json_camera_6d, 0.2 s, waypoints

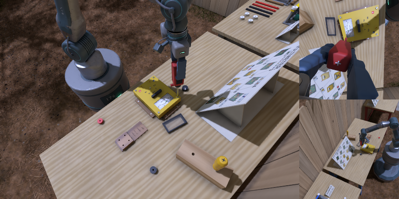R 107 -125 634, 13 56 82, -19 -80 57, 41. Base. Camera 697, -13 -53 -84
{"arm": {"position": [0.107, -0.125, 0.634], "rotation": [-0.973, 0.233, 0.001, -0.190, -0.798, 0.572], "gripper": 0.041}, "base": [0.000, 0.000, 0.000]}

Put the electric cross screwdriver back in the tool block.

{"arm": {"position": [0.107, -0.126, 0.634], "rotation": [-0.971, 0.239, -0.005, -0.200, -0.801, 0.564], "gripper": 0.027}, "base": [0.000, 0.000, 0.000]}
